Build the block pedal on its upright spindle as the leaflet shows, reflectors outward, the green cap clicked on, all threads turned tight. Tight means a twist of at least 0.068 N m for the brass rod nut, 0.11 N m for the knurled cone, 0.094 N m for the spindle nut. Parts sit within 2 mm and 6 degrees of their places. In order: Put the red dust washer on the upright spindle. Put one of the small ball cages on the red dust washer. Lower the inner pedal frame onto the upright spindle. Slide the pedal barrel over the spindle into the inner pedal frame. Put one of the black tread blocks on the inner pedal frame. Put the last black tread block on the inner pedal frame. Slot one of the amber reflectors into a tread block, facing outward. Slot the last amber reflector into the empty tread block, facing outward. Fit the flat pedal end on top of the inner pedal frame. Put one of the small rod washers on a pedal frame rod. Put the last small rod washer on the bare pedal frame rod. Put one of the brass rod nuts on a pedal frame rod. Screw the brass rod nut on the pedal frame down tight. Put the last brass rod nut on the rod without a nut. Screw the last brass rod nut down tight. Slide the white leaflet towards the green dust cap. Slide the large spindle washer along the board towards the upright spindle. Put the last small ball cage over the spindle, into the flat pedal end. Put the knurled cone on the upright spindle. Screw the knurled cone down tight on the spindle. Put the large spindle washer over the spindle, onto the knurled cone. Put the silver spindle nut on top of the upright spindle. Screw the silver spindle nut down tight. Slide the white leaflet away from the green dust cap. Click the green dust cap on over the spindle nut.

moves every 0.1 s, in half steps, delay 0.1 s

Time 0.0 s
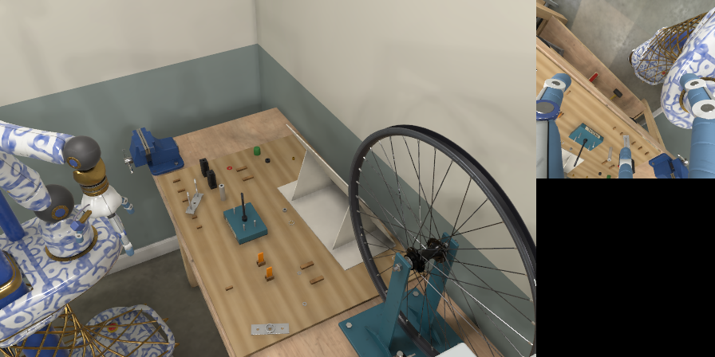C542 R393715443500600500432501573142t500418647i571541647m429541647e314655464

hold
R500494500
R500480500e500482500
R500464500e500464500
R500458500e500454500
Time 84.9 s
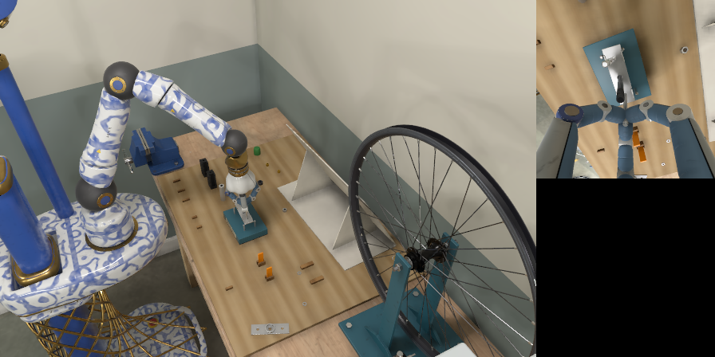C542 R470755505502600506593500462001t500492632i507504632m492504632e400650513

R506500501500496509500
R504500500501498507500
hold
R500498500500500500500
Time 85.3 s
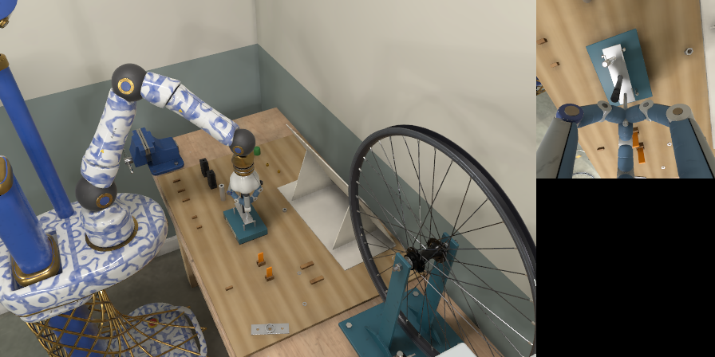C542 R470755505497600505593505464001t500492632i507504632m492504632e403652514

hold
R500500500
R500504500502496496500
R498508499502492492500
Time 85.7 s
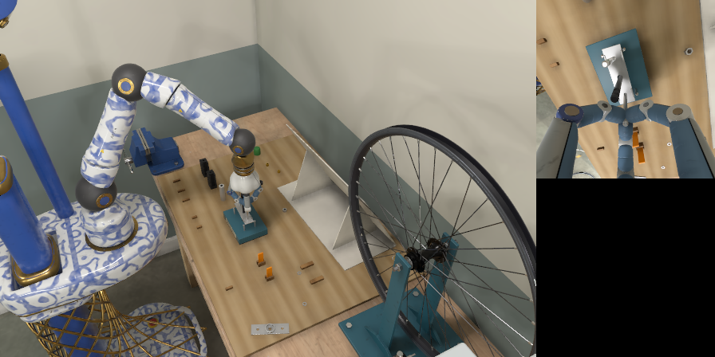C542 R471756505498600506594504465001t500492632i507504632m492504632e403652513

R496510498
R498510499
R500510500
R500498500
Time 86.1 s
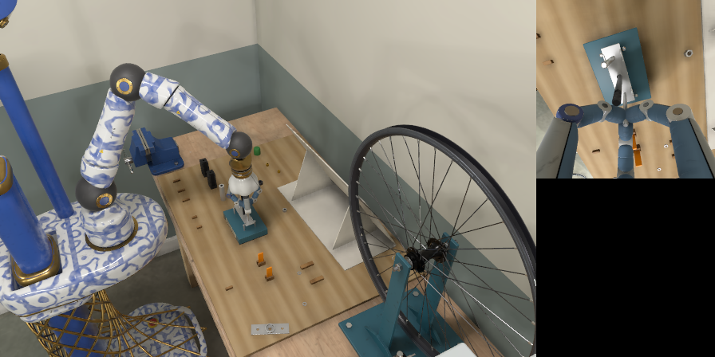C542 R470757505501600506594501467001t500492632i507504632m492505632e402651513

R499498502
hold
hold
hold
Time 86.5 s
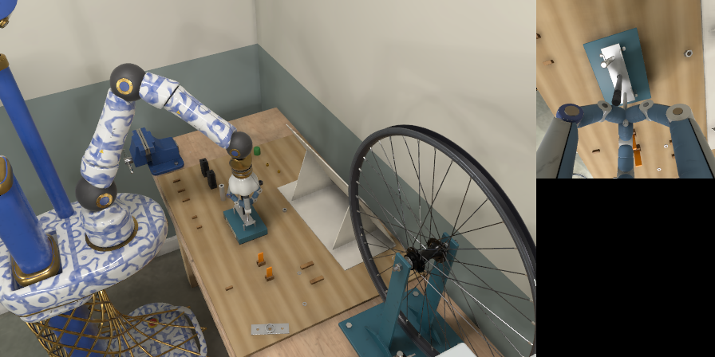C542 R470757505501600506594501467001t500492632i507504632m492505632e402651513

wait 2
R500504500
R500508500i485493488m516492486
R500498500
R499498502
hold
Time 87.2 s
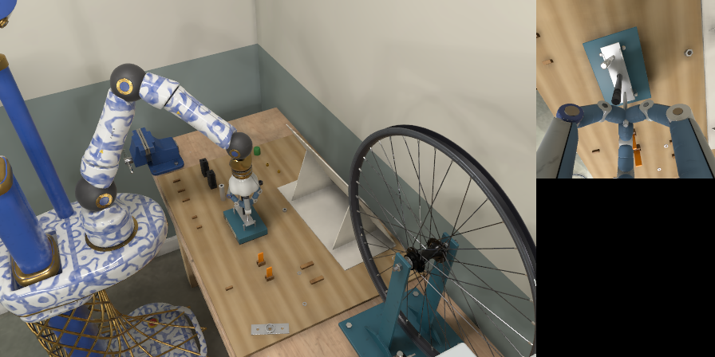C542 R470757505501600506594501467001t500492632i507504632m493505632e402651513

hold
hold
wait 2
R501500503
R501502503
